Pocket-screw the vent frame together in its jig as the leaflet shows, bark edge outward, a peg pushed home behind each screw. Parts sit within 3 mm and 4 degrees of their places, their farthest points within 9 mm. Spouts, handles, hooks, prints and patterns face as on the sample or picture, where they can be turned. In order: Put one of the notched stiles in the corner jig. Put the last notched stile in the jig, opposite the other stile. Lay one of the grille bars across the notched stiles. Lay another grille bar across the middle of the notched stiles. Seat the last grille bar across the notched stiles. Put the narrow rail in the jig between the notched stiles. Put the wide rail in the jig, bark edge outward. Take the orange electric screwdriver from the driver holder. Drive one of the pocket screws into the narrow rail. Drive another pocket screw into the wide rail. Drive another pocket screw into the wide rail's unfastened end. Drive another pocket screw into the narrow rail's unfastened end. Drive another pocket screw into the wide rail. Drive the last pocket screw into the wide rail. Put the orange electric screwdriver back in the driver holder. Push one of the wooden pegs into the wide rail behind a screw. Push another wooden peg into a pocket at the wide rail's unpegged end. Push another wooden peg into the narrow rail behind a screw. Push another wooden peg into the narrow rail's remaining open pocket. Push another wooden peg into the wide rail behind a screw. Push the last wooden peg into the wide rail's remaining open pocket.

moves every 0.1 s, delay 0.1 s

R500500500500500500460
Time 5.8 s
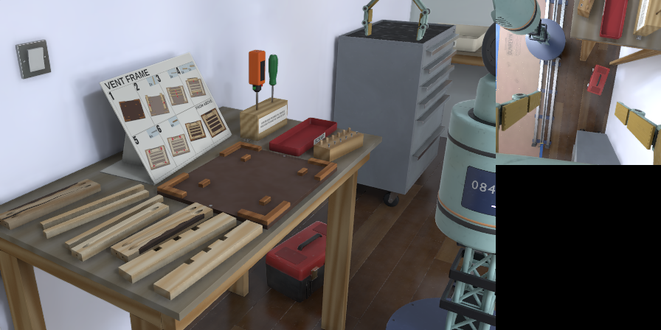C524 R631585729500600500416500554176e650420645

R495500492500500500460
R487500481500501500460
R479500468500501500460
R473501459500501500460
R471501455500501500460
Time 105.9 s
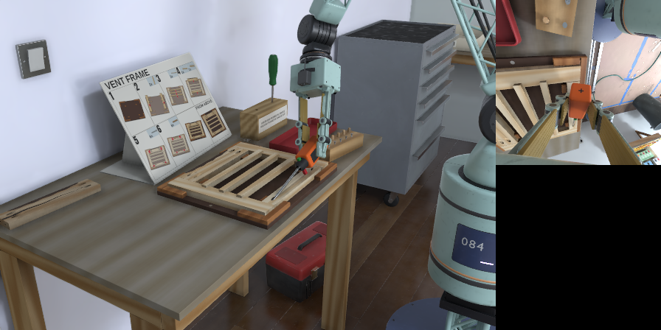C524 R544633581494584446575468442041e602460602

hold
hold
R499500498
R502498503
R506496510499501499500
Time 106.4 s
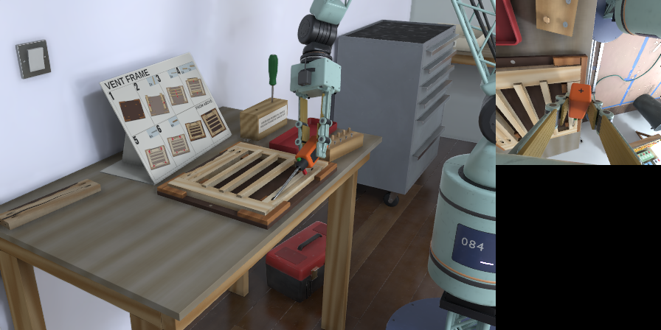C524 R544633582494584445574467442041e602460602

R510493516
R514491522
R516489525
R517480526503500497500
R517470527508500493500
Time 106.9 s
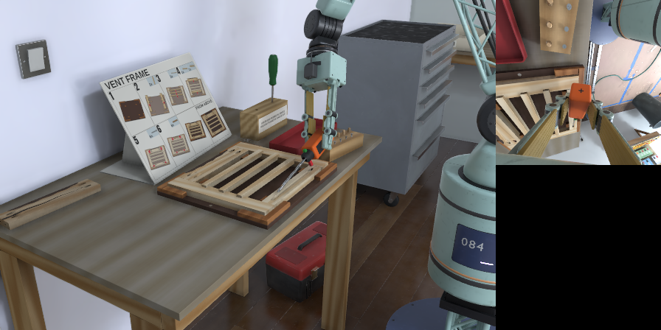C524 R551629592493583445574467441041e611457605

R517463526512501490500
R516460525514501489500
R515460523515501489500
R515462521515502488500
R516464521515502488500
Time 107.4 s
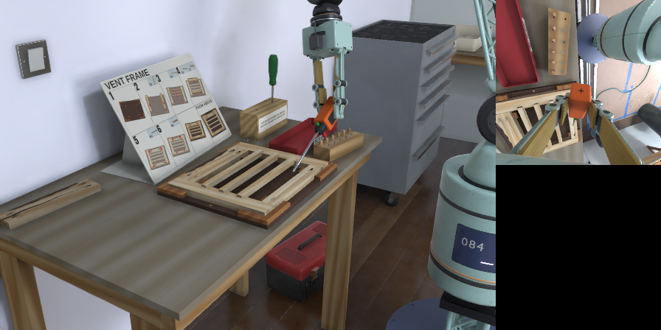C524 R560609605507594465566469432041e630449591

R516464522514501488500
R515463523514501488500
R514464524515501488500
R514466525515501488500
R514467525515501488500
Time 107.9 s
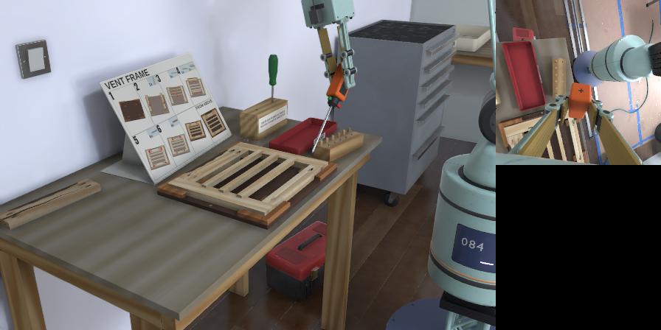C524 R568590617526596491558477422041e637446583

R513470524515502488500
R513473521515503487500
R512479520515503487500
R511483519515502487500
R511488517515502487500
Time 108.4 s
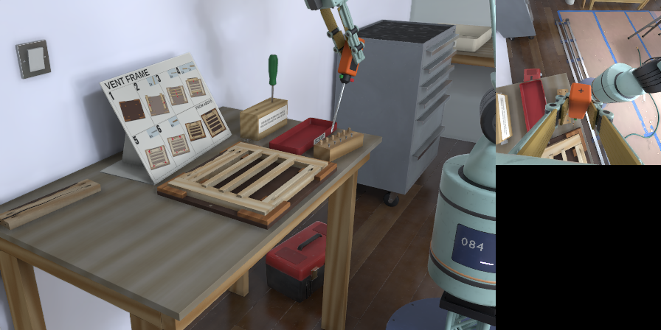C524 R576577629546588513550487415041e634447582

R510493515515502488500
R508499513514502489500
R506504510512502490500
R503510506508501493500
R501514503504500497500
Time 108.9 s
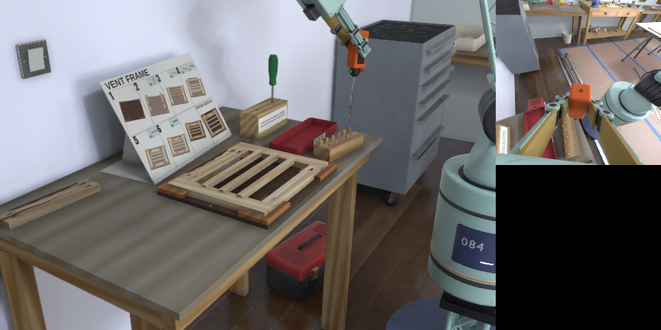C524 R580576636563572530545498411041e621450583

R501515501
R500514500
R500508500
R499503500
hold
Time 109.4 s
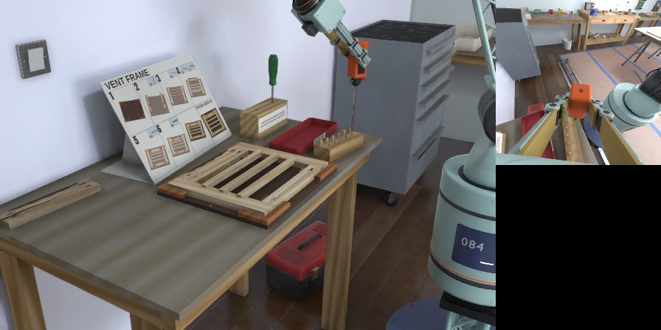C524 R581583636564570532545500411041e617451584

R500499500500500500500
hold
hold
hold
R500502500
R500504500
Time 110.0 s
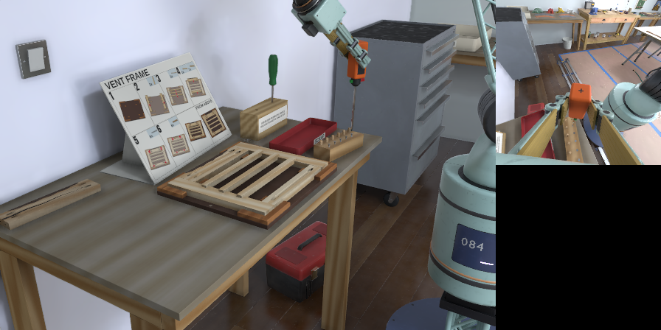C524 R581583636564570532545500411041e617451584

R500505500
R500504500
R500504500
R500503499
R500503499
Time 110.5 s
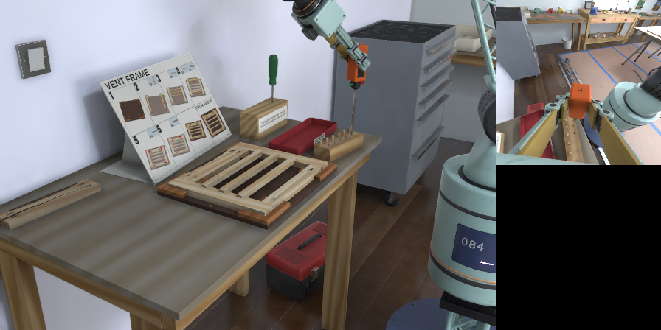C524 R581586636564570532545500411041e615452584

hold
hold
hold
hold
hold
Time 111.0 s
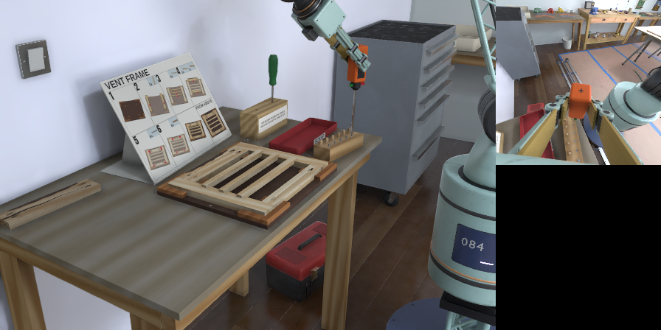C524 R581586636564570532545500411041e615452584

R500496500
R500489500
R500482500
R500479500
R500479500
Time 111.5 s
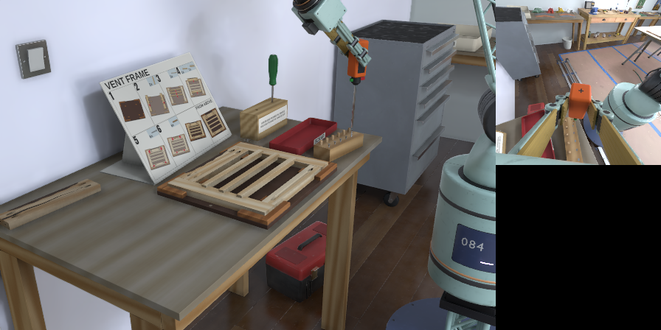C524 R581580636563571532545499411041e620451583

R500481500
R500487500
hold
hold
R500499500
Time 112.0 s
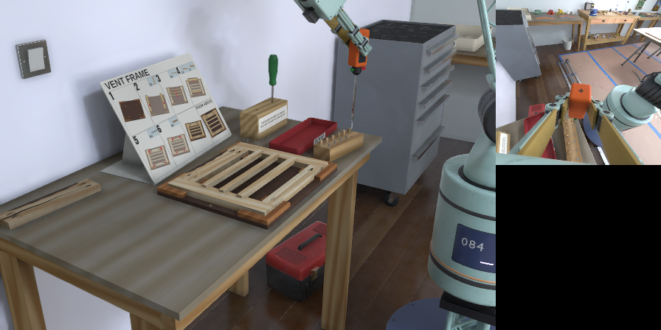C524 R581574636564570532545500411041e622450582

hold
hold
R489495501496499503500
R477491503492498507500
R467492505489497510500
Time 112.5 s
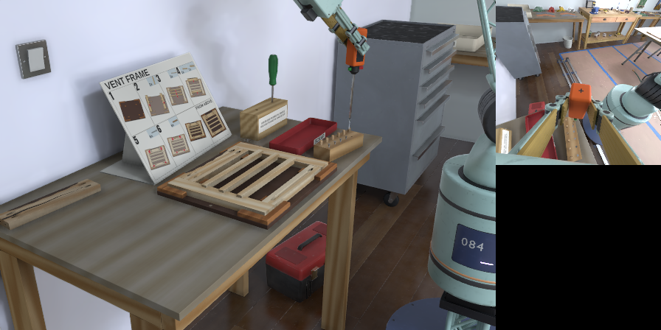C524 R576572637560575528547496412041e623449583

R462497505488496512500
R459504504487495513500
R459511503487495514500
R460519503486495514500
R461525502486496514500
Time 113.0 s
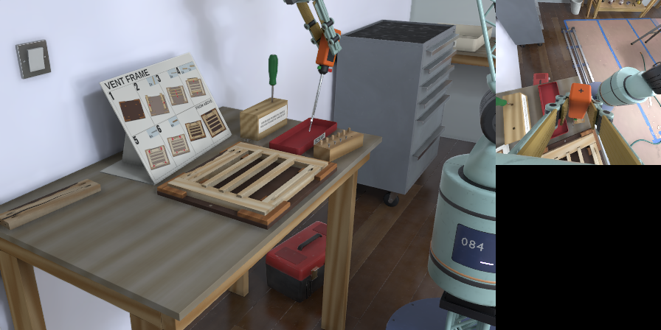C524 R555576639540591511555486418041e621451589

R461531502486496514500
R462533501486497514500
R462534501486497515500
R462532501486497515500
R463530502486497515500
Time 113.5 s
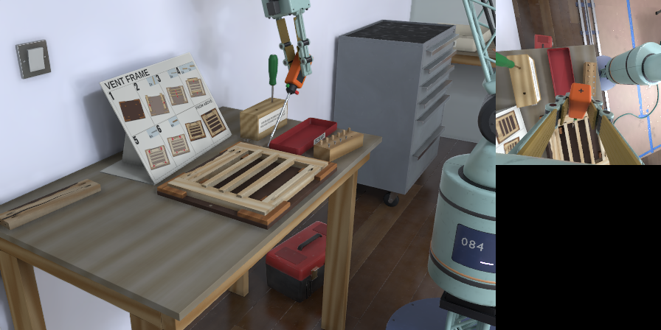C524 R535594639518597487564478427041e611456601

R464531501486497515500
R465532498487496515500
R466535496487495515500
R467538493487496515500
R468541492487497515500
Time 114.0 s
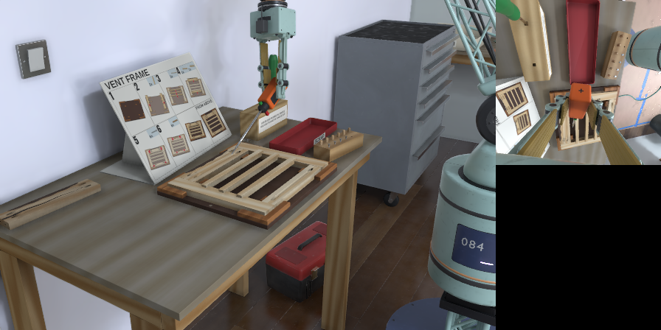C524 R516613638497593463576478438041e598466616

R472539490490497513500
R477533490493498511500
R483521487497500507500
R488511486
R491505485500500501500
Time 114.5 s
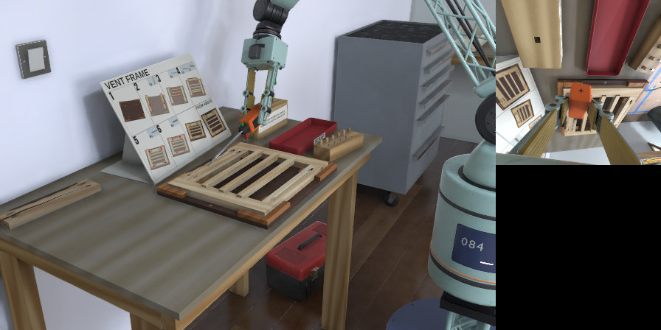C524 R504628632484586452580483443041e588474624

R491504486
R494502491
hold
R500498500
hold
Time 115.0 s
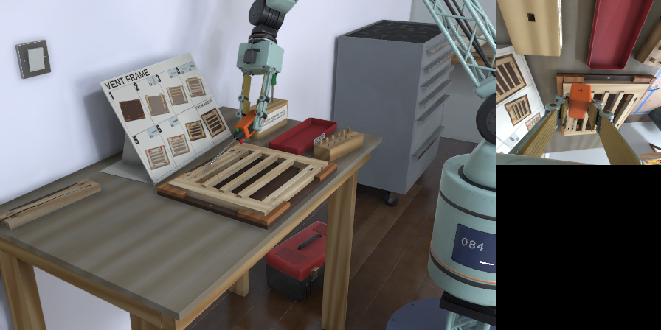C524 R502629628484586452581483443041e586474622

hold
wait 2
R496502494
R492504487
R490505484
R491504486
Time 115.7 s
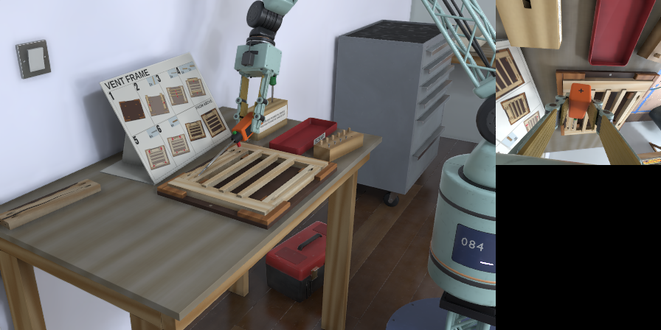C524 R498631622485587452581483443041e584475620

R493503488
R495502491
R495501493
R495501493
R495502492
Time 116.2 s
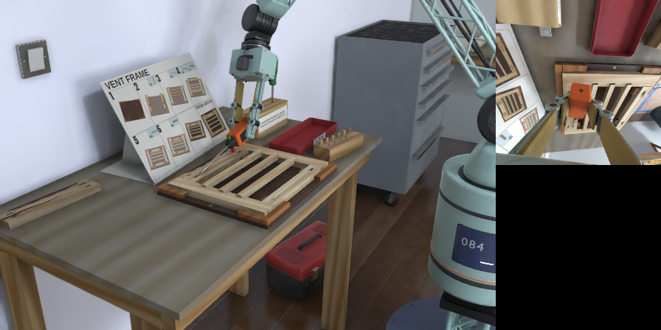C524 R496633618485586452581483443041e581476618

R495501493499500501500
R496501494
R497501495
R497501495499501501500
hold
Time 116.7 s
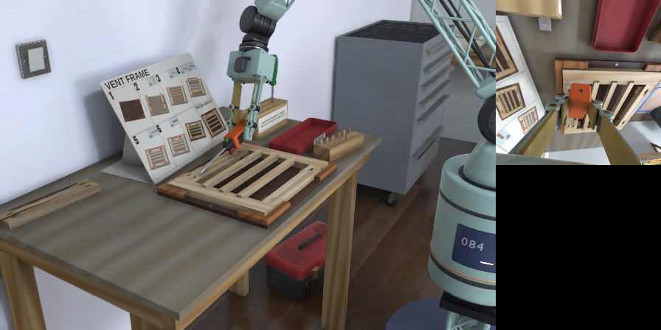C524 R494633616484586452581483443041e581476617

hold
R497501495
R497502494
hold
hold
